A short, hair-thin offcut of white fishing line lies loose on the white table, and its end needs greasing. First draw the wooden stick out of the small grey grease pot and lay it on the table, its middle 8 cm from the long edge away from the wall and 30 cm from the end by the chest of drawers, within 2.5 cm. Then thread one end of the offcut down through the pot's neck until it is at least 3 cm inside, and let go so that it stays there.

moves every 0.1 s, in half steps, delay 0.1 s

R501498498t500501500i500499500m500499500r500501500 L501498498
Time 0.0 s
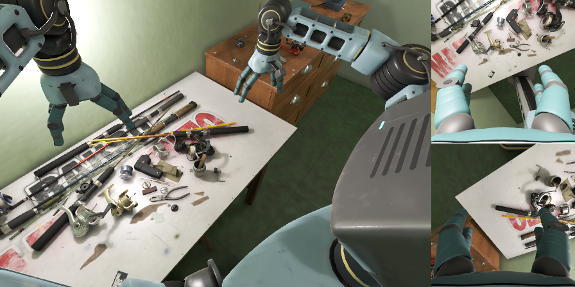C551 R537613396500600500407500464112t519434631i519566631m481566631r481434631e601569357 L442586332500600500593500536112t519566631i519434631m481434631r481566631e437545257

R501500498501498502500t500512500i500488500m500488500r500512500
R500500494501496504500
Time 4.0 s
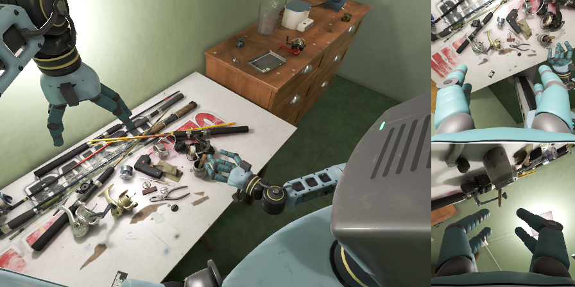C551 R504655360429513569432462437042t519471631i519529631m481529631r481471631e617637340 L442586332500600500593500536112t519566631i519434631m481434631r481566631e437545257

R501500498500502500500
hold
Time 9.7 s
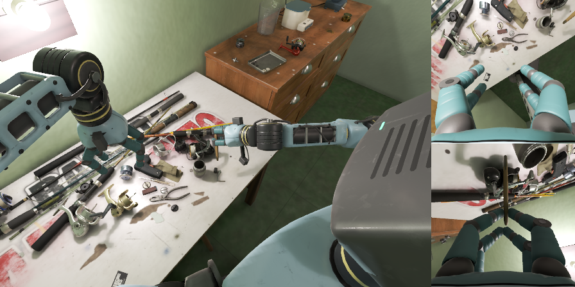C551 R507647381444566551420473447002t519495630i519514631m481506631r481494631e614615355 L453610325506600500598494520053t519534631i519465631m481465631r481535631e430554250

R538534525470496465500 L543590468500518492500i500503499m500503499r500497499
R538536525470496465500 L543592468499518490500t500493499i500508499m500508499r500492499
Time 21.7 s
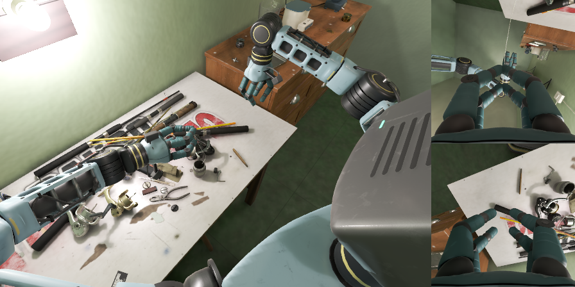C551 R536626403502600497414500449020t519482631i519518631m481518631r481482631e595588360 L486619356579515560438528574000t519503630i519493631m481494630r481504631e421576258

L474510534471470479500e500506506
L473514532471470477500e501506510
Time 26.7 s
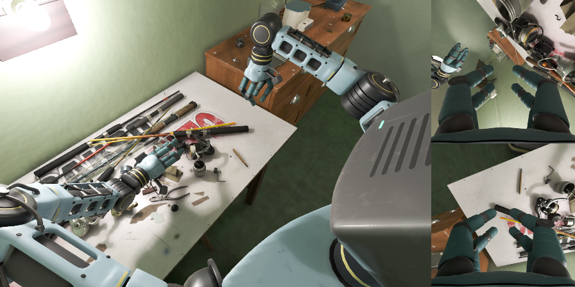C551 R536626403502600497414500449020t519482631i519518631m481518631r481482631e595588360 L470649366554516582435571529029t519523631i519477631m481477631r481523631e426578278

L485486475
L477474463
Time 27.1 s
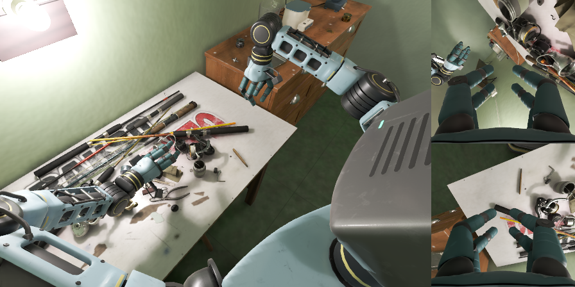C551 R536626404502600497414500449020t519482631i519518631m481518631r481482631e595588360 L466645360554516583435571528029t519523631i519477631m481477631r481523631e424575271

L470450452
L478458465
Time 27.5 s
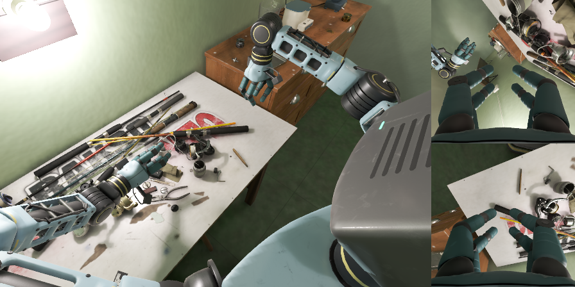C551 R536626403502600497414500449020t519482631i519518631m481518631r481482631e595588360 L462638354554516583435571528029t519523631i519477631m481477631r481523631e423570261

hold
hold
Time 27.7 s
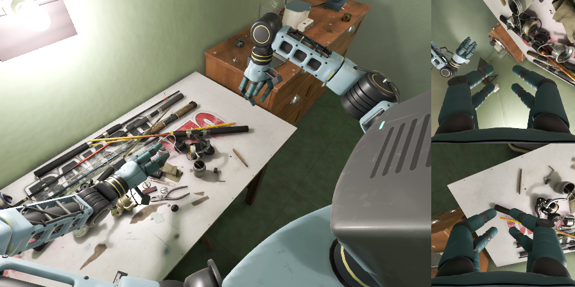C551 R536626403502600497414500449020t519482631i519518631m481518631r481482631e595588360 L461638353554516582435571528029t519523631i519477631m481477631r481523631e423569260

hold
hold
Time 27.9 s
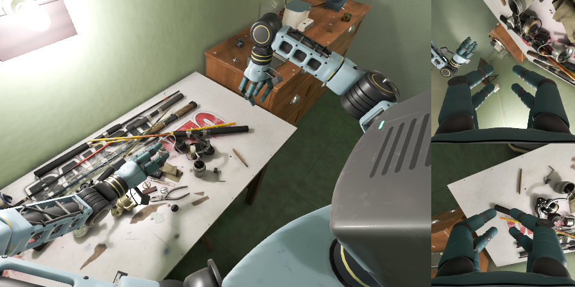C551 R536626403502600497414500449020t519482631i519518631m481518631r481482631e595588360 L461638353554516582436571529029t519523631i519477631m481477631r481523631e423569260

hold
hold
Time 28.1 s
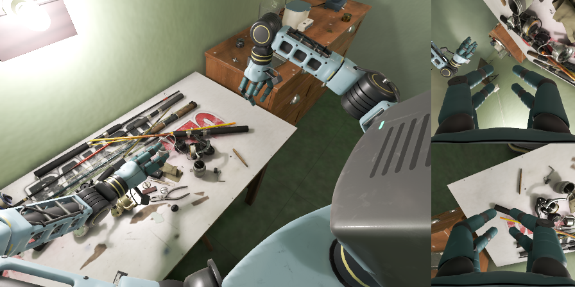C551 R536626403502600497414500449020t519482631i519518631m481518631r481482631e595588360 L461638353554516582436571529029t519523631i519477631m481477631r481523631e423569260

hold
hold
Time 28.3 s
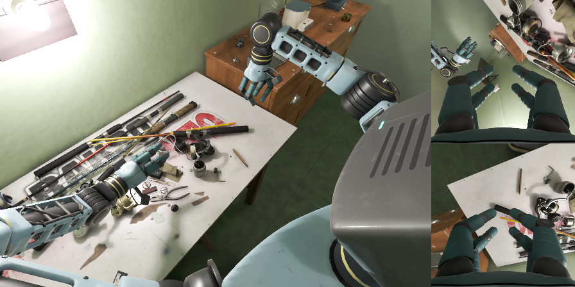C551 R536626403502600497414500449020t519482631i519518631m481518631r481482631e595588360 L461638353554516582436571529029t519523631i519477631m481477631r481523631e423569260

hold
hold
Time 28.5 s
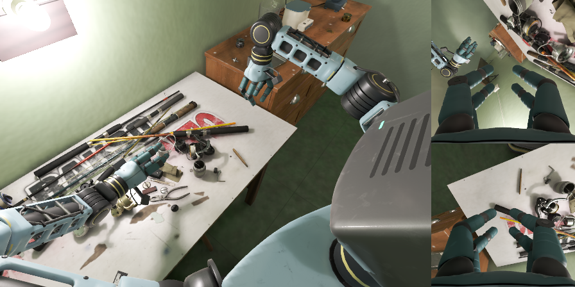C551 R536626403502600497414500449020t519482631i519518631m481518631r481482631e595588360 L461638353554516582436571529029t519523631i519477631m481477631r481523631e423569260

done
